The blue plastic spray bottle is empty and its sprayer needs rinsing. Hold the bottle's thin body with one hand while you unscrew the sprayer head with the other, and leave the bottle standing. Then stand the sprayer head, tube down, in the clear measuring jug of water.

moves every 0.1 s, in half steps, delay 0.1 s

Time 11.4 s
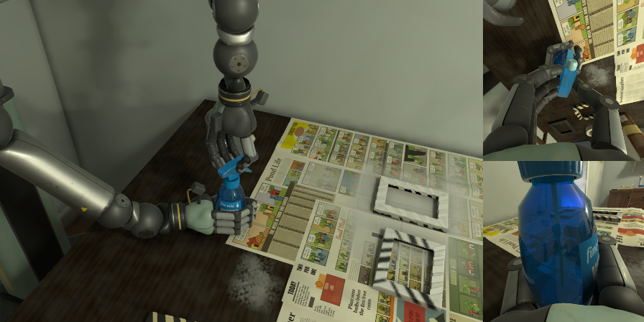C540 R508667409598501520520500402008t500483641i523509643m500509643r477508643e389601391 L499632409500600500571500429016t500522645i523491646m500488646r477485647e478533474

L492498500502416499500e498500499
L492498500500398500500e501502502
L492496500502390499500e498498501
L491496498502388499500e498496494
L492498494502388499500e496500493
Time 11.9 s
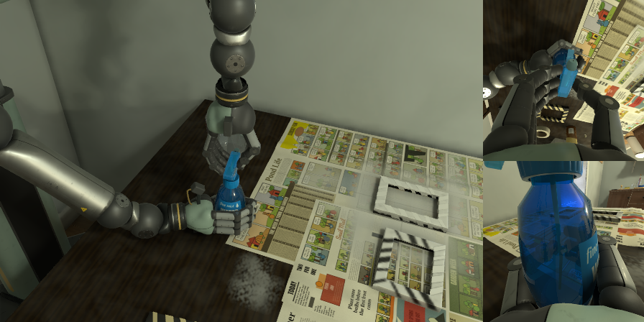C540 R508667409598501520520500402008t500483641i523509643m500509643r477508643e389601391 L498632409500600500600500500016t500522644i523491646m500488646r477485647e478532474

Rt500514495m500494498 L494496493502390499500e496500493
L495496495502390499500e497502490
L496498495502388499500e496502493
L498498492500388500500e497498490
L498496494502388499500t500480492i500504499r500515494e495500491
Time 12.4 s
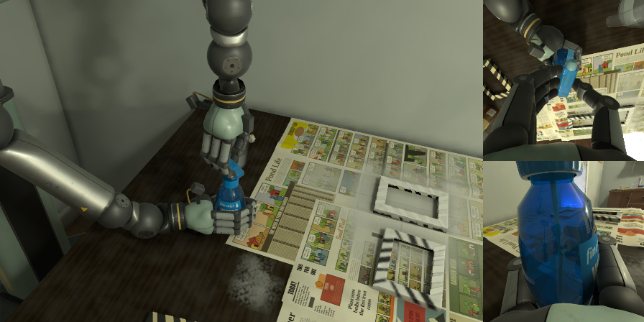C540 R508667409598501520520500402007t500483641i523509643m500508643r477508643e389601391 L497632408499600500551500586016t500521644i523491646m500488646r477485647e478532472

Re502498501 L500496494502390499500e497502488
L503498495502390499500e495500491
L503496495502388499500e497504488
L503496497502388499500e496502493
L503498497502388499500
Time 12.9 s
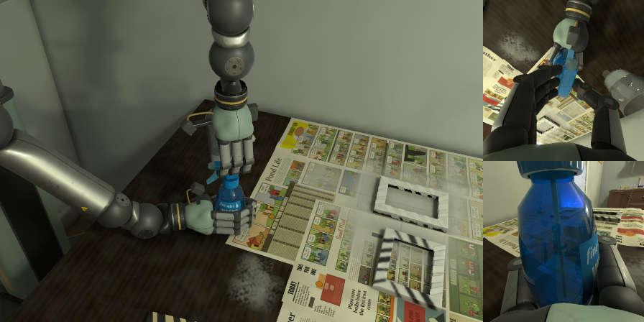C540 R508667409598501520520500402007t500483641i523509643m500508643r477508643e389601391 L498631406499600500453500588016t500521644i523490646m500488646r477485647e477532470

L506496498502390499500e495516497
L504498501502402499500
L502498501502420499500
L501496502500452500500
L498498501
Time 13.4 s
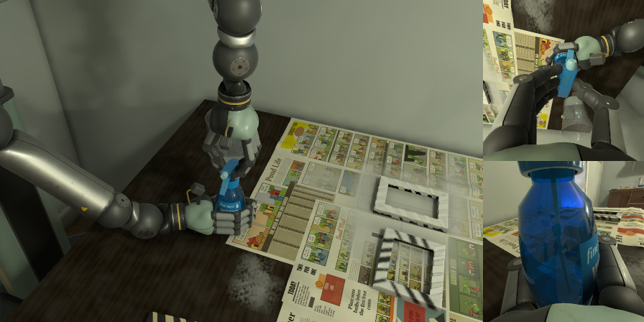C540 R508667409598501520520501402007t500483641i523509643m500508643r477508643e389601391 L499631406500600500401500516016t500521644i523490646m500488646r477485647e477536470

hold
hold
L498496501500502500500t500486495i500503499m500508497r500512496
L498496501500504500500t500495499i500501500m500503499r500504499
L498488501500504500500t500501500i500499500m500499500r500499500
